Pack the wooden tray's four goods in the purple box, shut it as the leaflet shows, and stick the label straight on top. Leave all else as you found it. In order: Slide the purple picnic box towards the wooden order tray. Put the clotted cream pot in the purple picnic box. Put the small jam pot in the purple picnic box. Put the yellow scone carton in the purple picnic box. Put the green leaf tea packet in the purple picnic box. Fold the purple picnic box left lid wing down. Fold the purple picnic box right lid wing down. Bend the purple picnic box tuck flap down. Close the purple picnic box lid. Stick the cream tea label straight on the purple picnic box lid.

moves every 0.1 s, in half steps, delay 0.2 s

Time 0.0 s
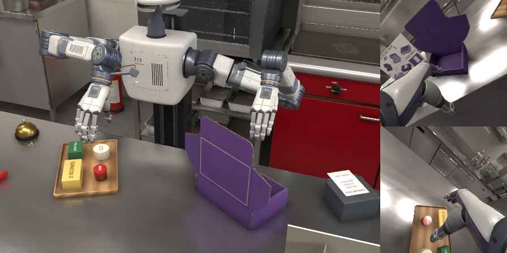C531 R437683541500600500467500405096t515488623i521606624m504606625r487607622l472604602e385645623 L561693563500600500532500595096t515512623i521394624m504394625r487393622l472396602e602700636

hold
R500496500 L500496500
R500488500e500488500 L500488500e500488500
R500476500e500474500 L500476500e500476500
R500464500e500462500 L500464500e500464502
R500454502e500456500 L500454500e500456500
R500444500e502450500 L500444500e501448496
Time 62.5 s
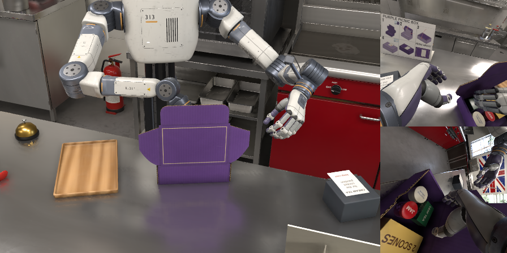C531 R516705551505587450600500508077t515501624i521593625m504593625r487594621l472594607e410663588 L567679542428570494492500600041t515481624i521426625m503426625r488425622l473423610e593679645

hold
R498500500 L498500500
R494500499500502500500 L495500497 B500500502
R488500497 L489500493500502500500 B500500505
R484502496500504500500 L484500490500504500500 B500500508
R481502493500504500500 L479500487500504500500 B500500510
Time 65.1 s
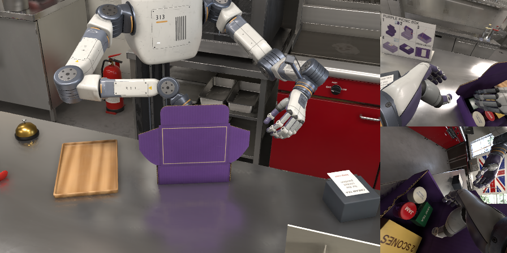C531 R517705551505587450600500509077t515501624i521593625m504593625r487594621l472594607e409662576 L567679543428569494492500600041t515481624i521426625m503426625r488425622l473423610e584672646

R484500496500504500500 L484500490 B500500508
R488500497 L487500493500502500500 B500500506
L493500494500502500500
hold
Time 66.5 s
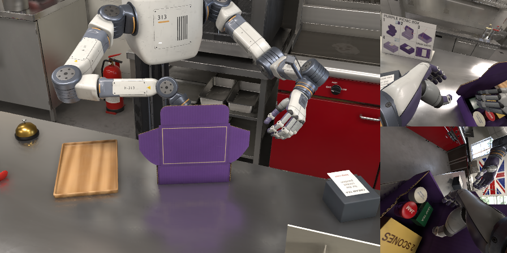C531 R514704552508586449599500515063t515508625i521586625m504587625r487586621l472588609e404660576 L568679543428569494492500600052t515486625i521420625m504420626r488419622l473418610e583671646

R423476521493462496500t500509500i500493500m500495500
R421478520493460496500t500503500i500496500 Ll500499500
R423478521495460497500t500508500i500496500m500497500
R424476519495460497500t500498500i500501500m500499500
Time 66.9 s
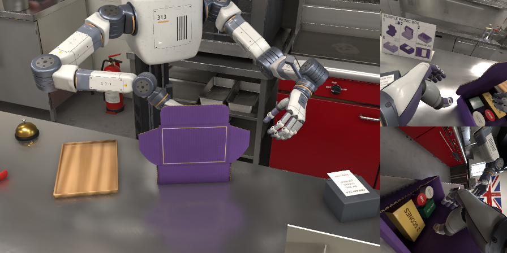C531 R499699556524583449591499541054t515514625i521582625m504584625r487583621l473585609e386651582 L567679543428569494492500600056t515489624i521418625m504418625r488417622l472415609e583671646

R426476517495462497500i500501500
R426476515495462497500
R429476506495460497500
R430474493495460495500
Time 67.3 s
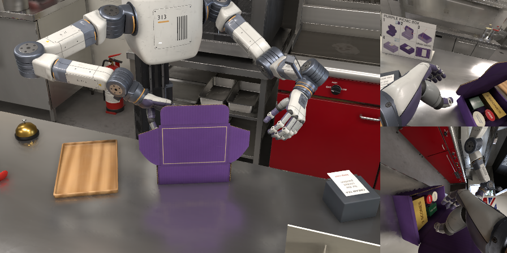C531 R482693561541579455575499566055t515512625i521582625m504583625r487583621l472585609e372645592 L567679543428569494492500600056t515489624i521418625m504418625r488417622l472415609e583671646

R433470478495460495500
R439466465496460493500
R440466457498458493500
R443466454498460493500
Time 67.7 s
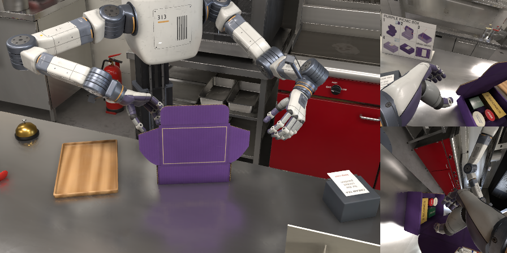C531 R471687557554576464556499583055t515512625i521582625m504583625r487583621l472585609e367642597 L567679543428569494492500600056t515489624i521418625m504418625r488417622l472415609e583671646

R444466452498460493500
R444466452498460493500e528500470
R454468452497460495500
R469476449497460495500 L498502500
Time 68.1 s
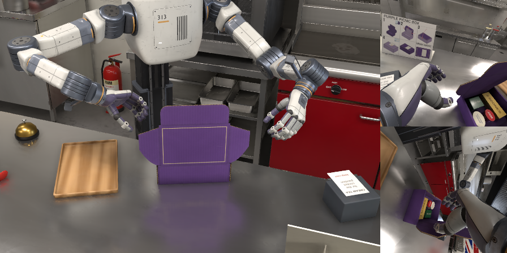C531 R459680548567572480530499595055t515512625i521582625m504583625r487583621l472585609e370643594 L567679543428569494492500600056t515489624i521418625m504418625r488417622l472415609e583671646

R497490446498460493500 L486514499
R521504445499462494500 L472528495500502500500
R535510455499468496500 L466534494
R533510467499478498500 L468530494
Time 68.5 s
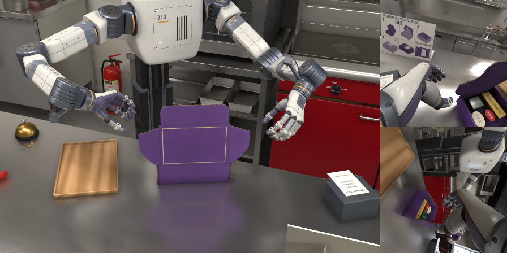C531 R457677539574568498503499600055t515512625i521582625m504583625r487583621l472585609e384646583 L564682543428569494492500600056t515489624i521418625m504418625r488417622l472415609e582673646

R518506484500488500500 L480518497
hold
L500500502
R500500500 L500500502
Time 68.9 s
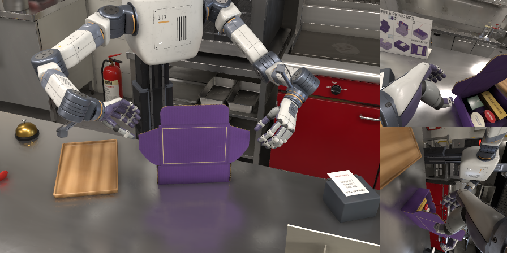C531 R462678534574567506492500600055t515512625i521582625m504583625r487583621l472585609e394647577 L560686542428569495492500600056t515489624i521418625m504418625r488417622l472415609e580676646

hold
R510508500t500505500i500495500m500495500r500495500l500494500 L492508500t500495500i500505500m500505500r500505500l500506500
R522522501 L477522501
R534534504498498500500i500495500m500495500r500495500l500494500 L463534501t500495500i500505500m500505500r500505500l500506500
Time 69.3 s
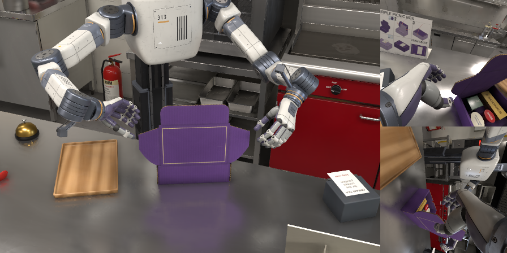C531 R462679534574567506492500600054t515513625i521581625m504582625r487582621l472583609e394647577 L560687542428569495492500600055t515488624i521419625m504419625r488418622l472416609e580676647

R538538503t500504500i500495500m500495500r500495500l500494500 L457538500500498500500t500496500i500505500m500505500r500505500l500506500
R538536503t500504500i500495500m500495500r500495500l500494500 L459536498t500496500i500505500m500505500r500505500l500506500
R531528501t500504500i500495500m500495500r500495500l500494500 L467532498t500496500i500505500m500505500r500505500l500505500
R520518501t500505500i500495500m500495500r500495500l500495500 L478522499t500496500i500505500m500505500r500505500l500505500
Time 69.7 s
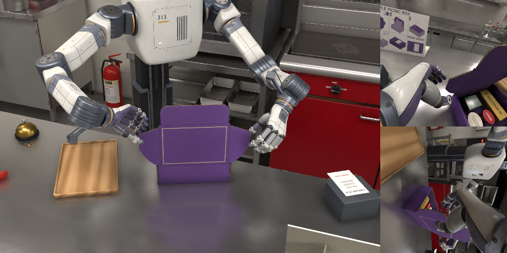C531 R470686535574567506491500600041t515518625i521574625m504575625r487575622l473575609e398651576 L552694542428570494492500600042t515482624i521426625m504426625r488425622l472425609e577682648

R510510502t500505500i500495500m499495500r500495500l500495500 Lt500496500i500505500m500505500r500505500l500505500
Rt500505500i500495500m499495500r500495500l500495500 Lt500495500i500505500m500505500r500505500l500505500
Rt500505500i500495500m500495500r500495500l500495500 Lt500495500i500505500m500505500r500505500l500505500
Rt500505500i500495500m500495500r500495500l500495500 Lt500495500i500505500m500505500r500505500l500505500
